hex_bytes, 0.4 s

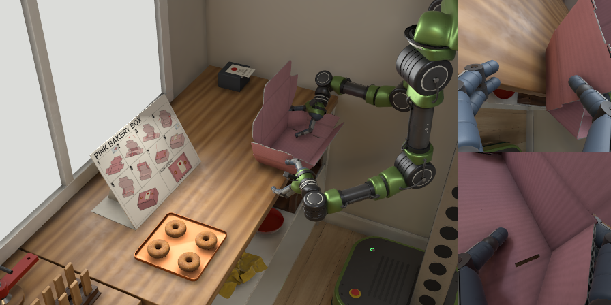R 258 1382 1973, -81 45 -38, -56 -40 72, 73, tips 0 -43 145, 12 48 146, -12 46 147. L 192 1336 1602, -50 44 74, 39 -65 65, 88, tips 0 53 146, 12 -52 147, -12 -52 146. Base. Camera 1414, 0 61 79, 100 0 0

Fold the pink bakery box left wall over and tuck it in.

80080080080080080064C8008008008008008008008008006F696A8518C03E14EE4AD8008047F4800800800800800800800800800
